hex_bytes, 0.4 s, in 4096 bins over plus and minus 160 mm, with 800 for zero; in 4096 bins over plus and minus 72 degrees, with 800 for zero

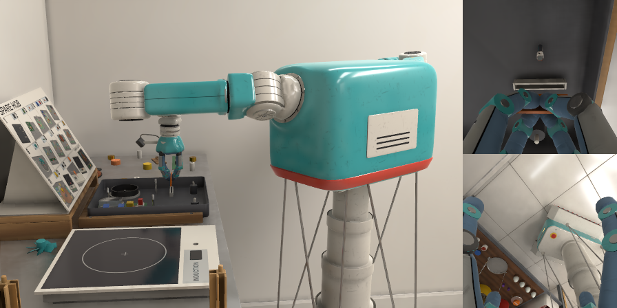R 353 369 1829, 0 100 -1, 23 -1 -97, 126, tips 0 -73 123, 72 0 123, 0 72 123, -72 0 123. L -184 431 1481, 0 100 -1, -76 0 65, 3, tips 0 9 123, 9 0 123, 0 -8 123, -8 0 123. Base. Camera 1296, 0 24 97, 100 0 0

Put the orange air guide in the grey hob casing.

8008008008008008000008008008008008008008008008008008008008037FA814800800800FFF800800800800800800800800800800800800800800800
